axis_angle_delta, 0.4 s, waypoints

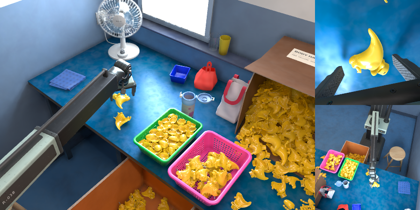R 953 287 32, 17 29 -94, -87 49 0, 110. Camera 165 -649 1065, 56 48 -67, 65 -76 -1

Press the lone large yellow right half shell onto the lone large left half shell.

position: 0.0 0.0 -1.3; rotation: 0.89 -0.46 0.01 0.1
